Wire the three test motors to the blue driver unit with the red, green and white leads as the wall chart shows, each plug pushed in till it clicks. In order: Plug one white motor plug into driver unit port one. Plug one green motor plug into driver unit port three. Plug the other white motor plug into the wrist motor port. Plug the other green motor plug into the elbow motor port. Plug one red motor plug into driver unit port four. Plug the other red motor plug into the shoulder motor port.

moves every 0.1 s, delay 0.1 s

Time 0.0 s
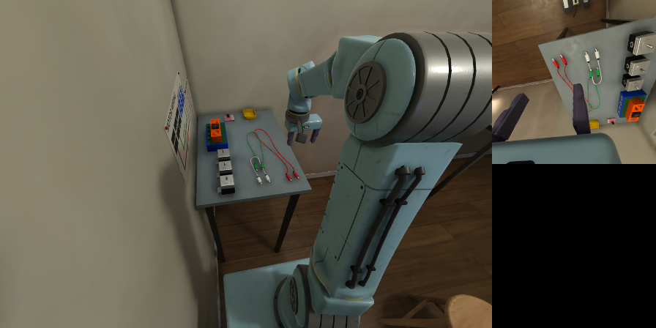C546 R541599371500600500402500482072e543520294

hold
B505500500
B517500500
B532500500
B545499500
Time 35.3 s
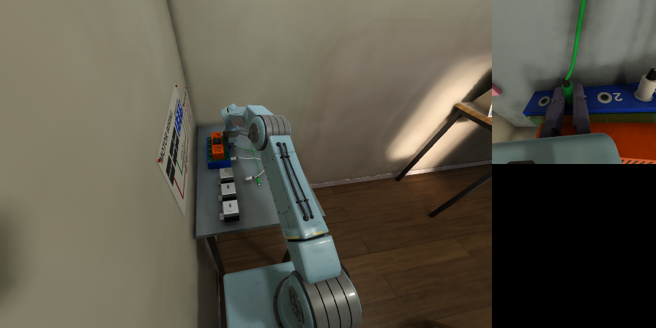C546 R484658433495599510517511402013e519579358

R502500500500500500513
hold
hold
hold
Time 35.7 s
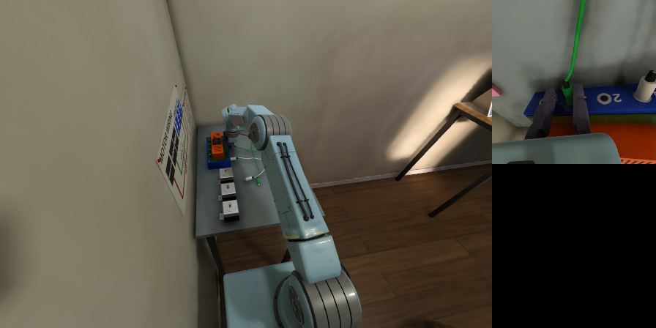C546 R485658433495599510517511402026e519579359

R501491496499499500500
R503477490498497501500
R508473479497496502500
R515483466497495502500
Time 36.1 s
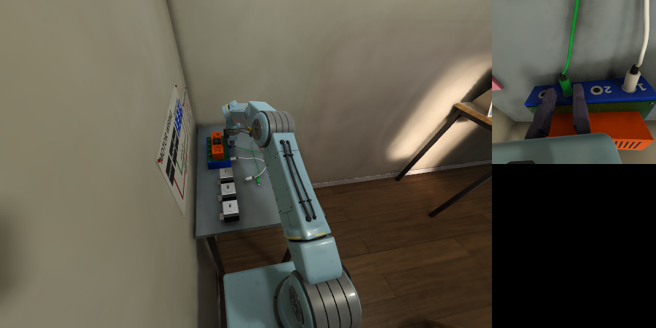C546 R486652430493599508520509402026e521575357

R519493458497496502500
R520496454497496502500
R521498453497496501500
R522500453497496501500
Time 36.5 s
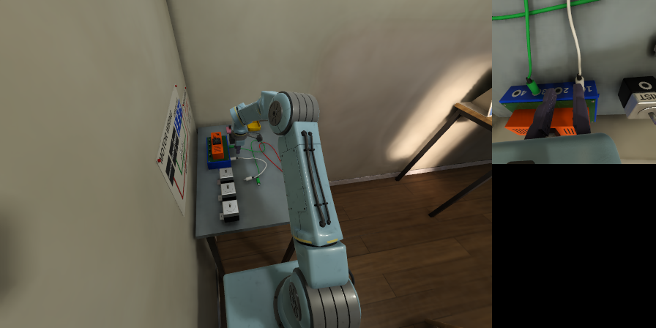C546 R495649409490599503526505404026e532555347

R522501453497496502500
R522504453497496502500
R521507455497496501500
R518509460497497501500
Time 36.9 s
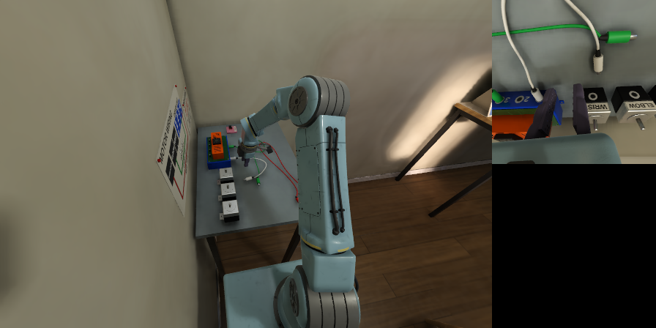C546 R504650389488599498532502405026e541545338

R514509470497498501500
R507505485
hold
hold
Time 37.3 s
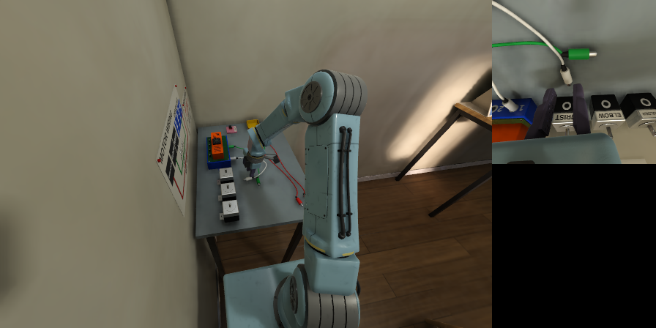C546 R508653381487599495534500406026e544543336

hold
hold
R499511501500501500500
R498522502500503500500
R498524503
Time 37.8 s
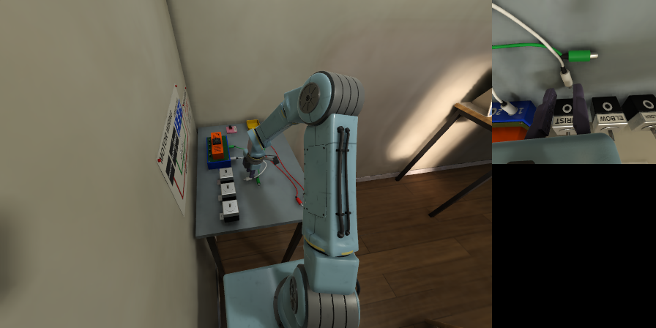C546 R508657382487599495532500405026e543545339

R499519502500501500493
R500511502
hold
hold
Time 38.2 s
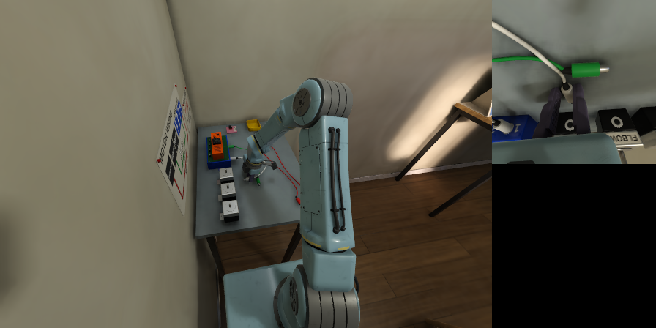C546 R507663383487599495531500405019e542548342

R500500500500500500481
hold
hold
hold
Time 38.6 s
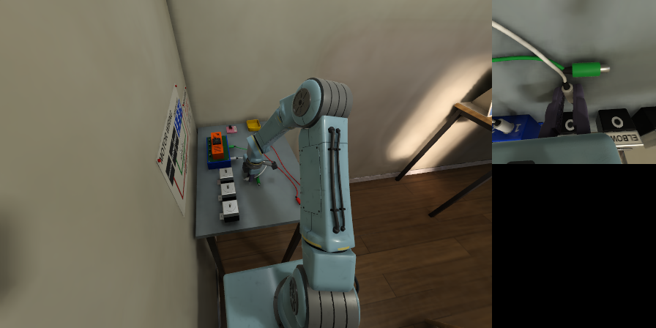C546 R507663383487599495531500405014e542548342

hold
hold
hold
hold
R496487505500504500500
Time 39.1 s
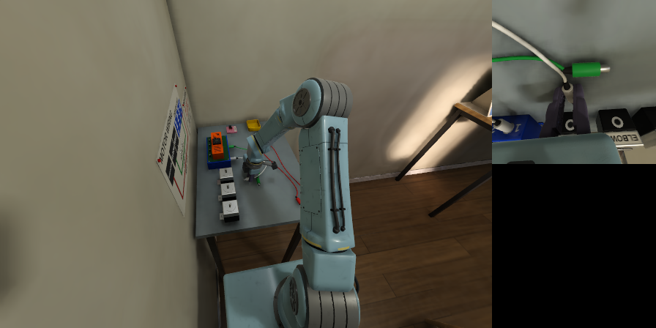C546 R507663383487599496531500405013e542548342

R491476512500507500500
R484477520500509500500
R481486525500509500500
R487494518500505500500
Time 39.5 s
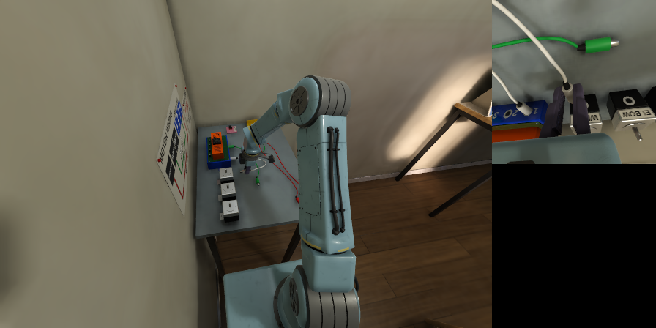C546 R502655389487599497521500402013e540546340

hold
R500500501
hold
R500501498
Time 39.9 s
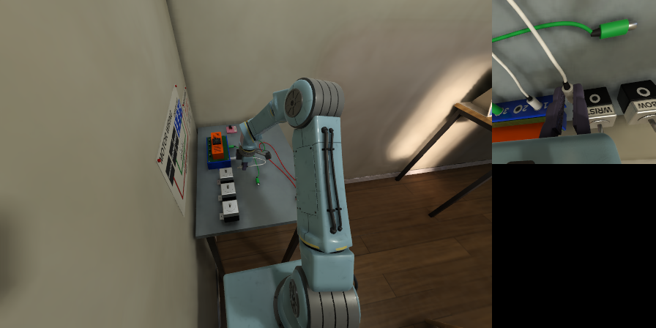C546 R500654392486599498518500402013e538548341

R500506486500501501500
R499511476500501503500
R495510477500501503500
R492506485
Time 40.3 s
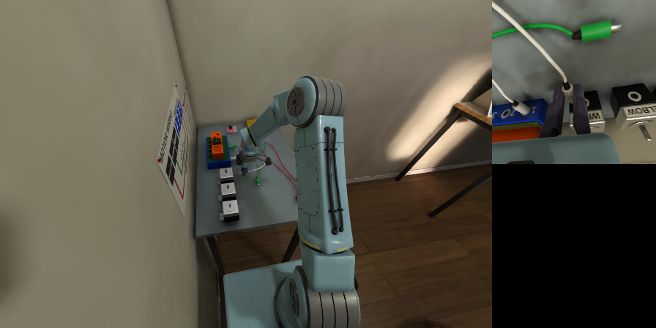C546 R500657386484599498517500401013e539547340

R489503492
R490501496
R490501498
R491500498
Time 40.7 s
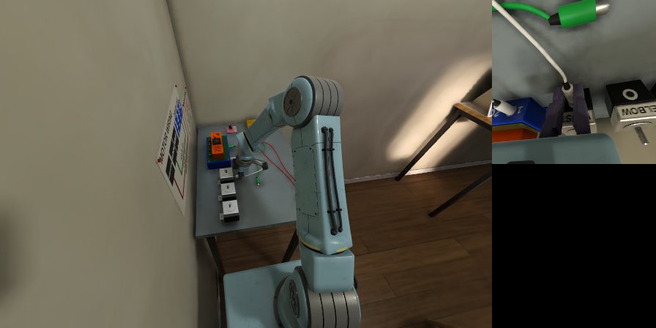C546 R496658382483599498517500401013e536546340

R490500499
R489500498
R491500499
hold
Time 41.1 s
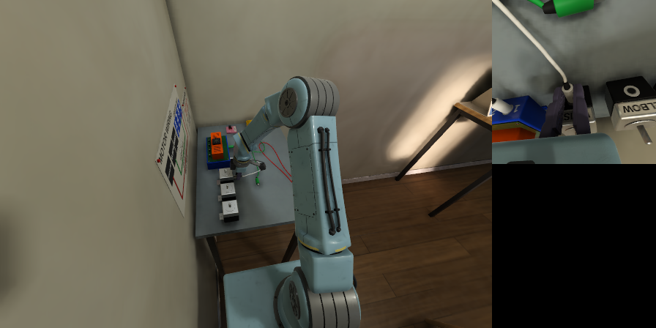C546 R493658382484599498516500401013e534546339

R498500500
R502500501
hold
R502500501
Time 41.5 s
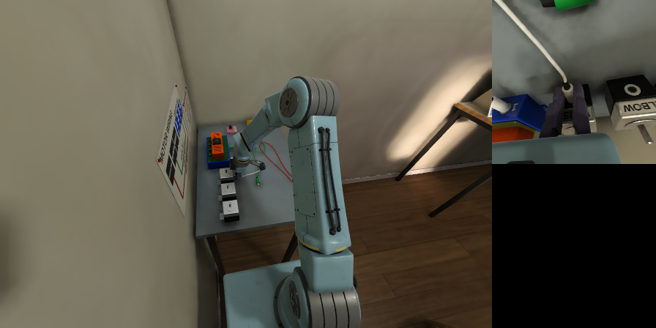C546 R493658382483599498517500401013e535547340

hold
hold
R502500500500500500513
hold
hold
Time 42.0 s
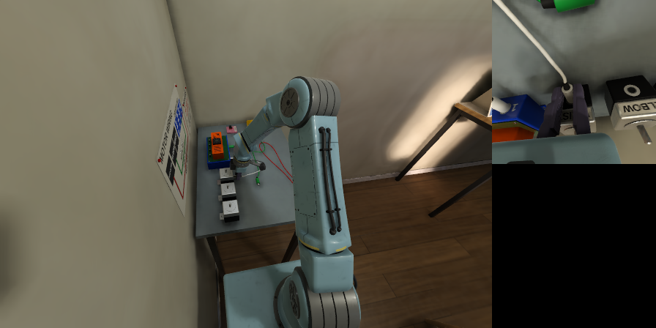C546 R493658382483598497517500401020e535547340

hold
R501493500500496500500e499496496
R503481498500490500500
R505476496500484499500
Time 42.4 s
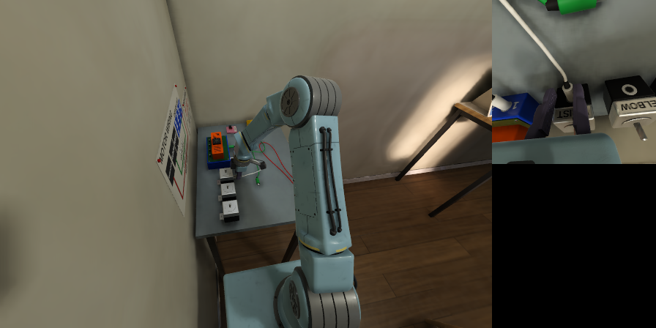C546 R494654381483598496524500403026e536545338

R508482498500481499500
R510491500500481500500
R512496500500481500500
R513498499500481499500
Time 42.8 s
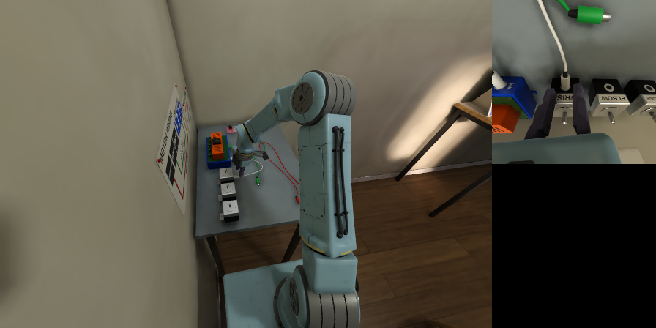C546 R498649381486599492550500414026e541543337

R512499500500481499500
R513499500500481500500
R513500500500481500500
R513501500500481500500
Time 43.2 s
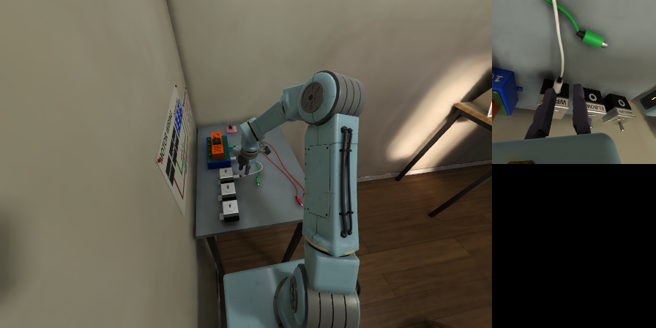C546 R504649381489599488573500432026e546544337

R512502500501480500500
R514503500501481500500
R513503500500481500500
R513503501500481499500
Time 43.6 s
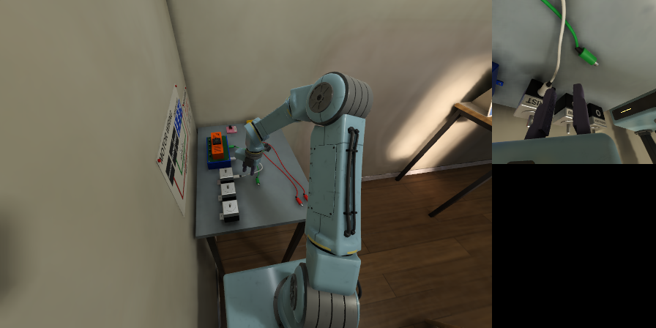C546 R509650381492599487588500452026e549545338

R513503500501481499500
R513504500501481500500
R513505500500480500500
R512505501500482500500
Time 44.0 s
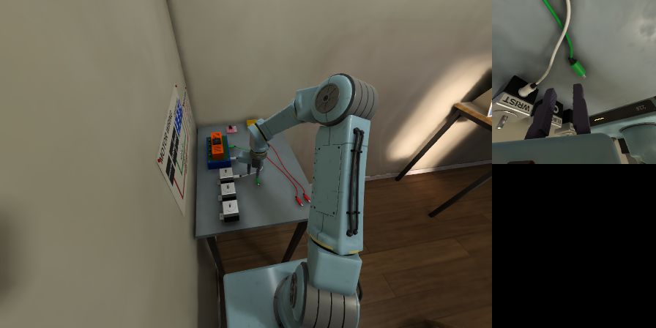C546 R514651381497599486598500480026e553546339

R511504501500483500500
R509503500500488500500
R504501500500495500500
hold
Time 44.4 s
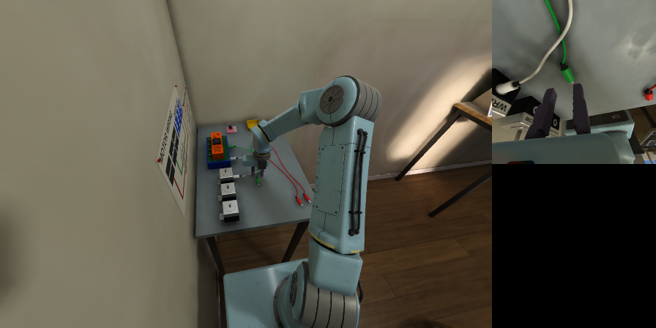C546 R519653381500599486600500501026e556548340

R500500500
hold
R500507501500496500500
R499518502500490500500
R498524502500489500500
